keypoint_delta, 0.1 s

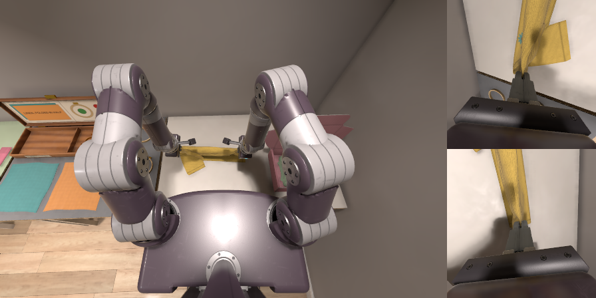R 82 745 390, -11 93 35, 3 -35 94, 4. L -218 740 397, -3 93 38, -3 38 -93, 4. Base. Head 0 62. Camera 1650, 0 88 47, 100 0 0

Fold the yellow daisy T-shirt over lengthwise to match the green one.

R501507473496495513496497504 L500505470497493515498495506 B500500500
